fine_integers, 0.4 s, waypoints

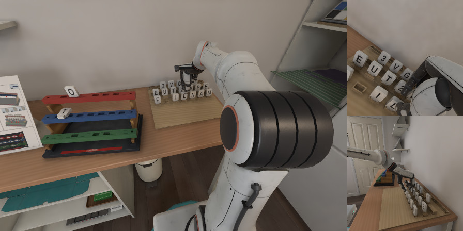R 680 -90 90, 12 0 -99, 99 1 12, 6, tips 21 47 177, 22 86 178, 9 62 105, -14 57 94, -30 55 85. Base. Camera 23 136 498, 73 -18 -66, -23 -97 0
67981,-8971,9031,21512,21720,1340,615,2105,4661,17660,2226,8618,17802,904,6193,10506,-1376,5710,9355,-3008,5531,8480,0,0,0

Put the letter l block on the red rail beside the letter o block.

68007,-8925,6825,21511,21710,1352,0,2106,5185,17660,2227,8203,17803,898,6202,10515,-1384,5707,9368,-3044,5546,8406,-3,1,0
